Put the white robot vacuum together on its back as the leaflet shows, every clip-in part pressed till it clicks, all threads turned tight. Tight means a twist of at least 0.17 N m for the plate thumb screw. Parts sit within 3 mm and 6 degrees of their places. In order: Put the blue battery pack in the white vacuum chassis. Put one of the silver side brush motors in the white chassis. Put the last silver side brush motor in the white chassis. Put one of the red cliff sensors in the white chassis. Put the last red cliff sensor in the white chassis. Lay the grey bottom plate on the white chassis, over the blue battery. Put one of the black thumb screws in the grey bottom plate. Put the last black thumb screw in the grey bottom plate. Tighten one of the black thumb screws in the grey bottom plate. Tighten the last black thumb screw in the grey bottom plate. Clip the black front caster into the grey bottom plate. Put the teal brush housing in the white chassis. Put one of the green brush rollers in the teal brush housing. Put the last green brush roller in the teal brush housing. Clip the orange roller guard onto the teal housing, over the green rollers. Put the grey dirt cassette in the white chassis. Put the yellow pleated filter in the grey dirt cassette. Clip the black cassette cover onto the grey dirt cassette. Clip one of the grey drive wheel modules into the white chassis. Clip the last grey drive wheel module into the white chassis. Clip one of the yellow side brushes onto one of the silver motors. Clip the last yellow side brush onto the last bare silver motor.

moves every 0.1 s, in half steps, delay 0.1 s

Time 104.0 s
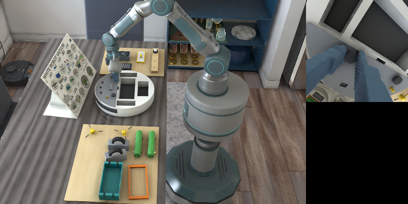C542 R455820642506598480529479407022e514694636

R487504499500586500500
R487504500500606500500
R486504502500616500500
R487504505501616498500
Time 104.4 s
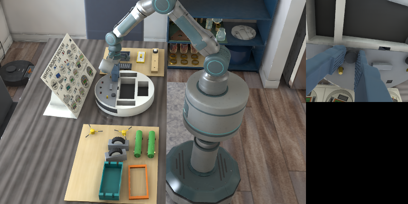C542 R453820642493598480468479408022e517690636

R489504506501616498500
R490504508500616500500
R492504507500610500500
R494504508500602500500
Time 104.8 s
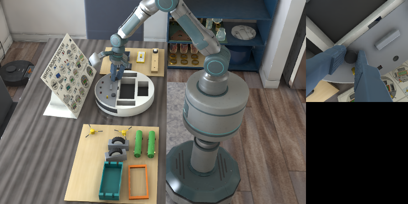C542 R451820643482598489416479450022e520688634

R497504507500596500500
R498504508500592500500
R501504507500590500500
R501504507500592500500
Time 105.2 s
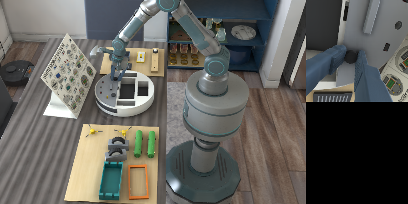C542 R451820646479598504405479522022e520686629

R504504506500594500500
R504504506500588500500
R503504503500580500500
R502504501500558500510
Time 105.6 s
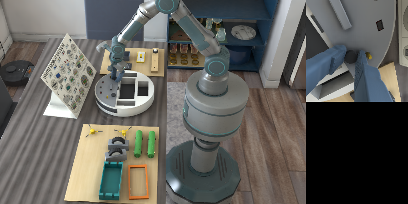C542 R452820647485598514431479569022e519687627

R500504500500530500508
hold
hold
R496506498
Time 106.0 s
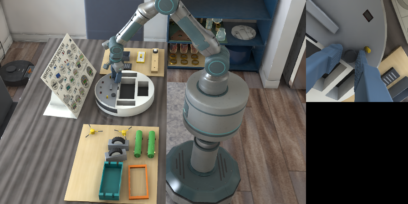C542 R453819648489598518452479585029e518688626

R496506500501500498500
R496502500501486498500
R492496498500460500500
R491490496500434500500
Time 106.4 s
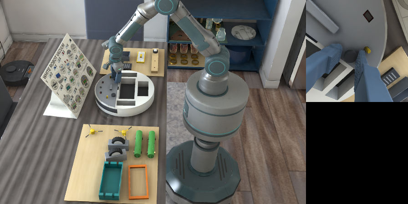C542 R452819648489598517450480584030e518688626

R490486493500416500500
R490488489500406500500
R491494487499404502500
R492500488497406501500
